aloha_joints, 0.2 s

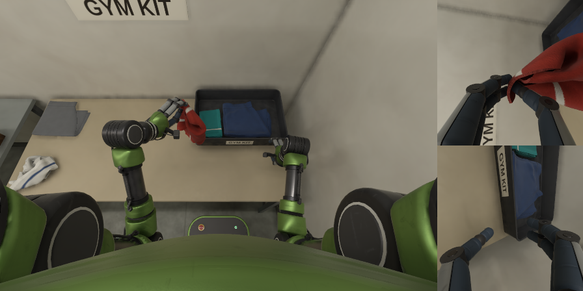R joints 11 -11 110 3 -100 -13, 473 -263 211, 64 7 -76, 77 1 64, 55, tips 0 -37 146, 12 36 147, -12 35 147. L joints 5 -10 143 24 -98 -27, 505 129 508, 83 -53 -16, -14 9 -99, 0, tips 0 8 145, 12 -5 147, -12 -5 147. Torso joints 844. Base. Head 0 64. Camera 94 0 1028, 44 0 -90, 0 -100 0
[0.085, -0.180, 2.494, 0.414, -1.702, -0.469, 0.00, 0.000, 0.008, 0.145, 0.012, -0.005, 0.147, -0.012, -0.005, 0.147, 0.188, -0.197, 1.928, 0.050, -1.739, -0.230, 0.44, 0.000, -0.037, 0.146, 0.012, 0.036, 0.147, -0.012, 0.035, 0.147, 0.844, 0.000, 0.000, 0.000, -0.001, 1.117]

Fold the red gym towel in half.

[0.160, -0.158, 2.522, 0.401, -1.719, -0.423, 0.00, 0.000, -0.023, 0.125, 0.012, 0.020, 0.132, -0.012, 0.021, 0.131, 0.188, -0.197, 1.928, 0.050, -1.739, -0.229, 0.44, 0.000, -0.037, 0.146, 0.012, 0.035, 0.147, -0.012, 0.036, 0.147, 0.844, 0.000, 0.000, 0.000, -0.002, 1.117]
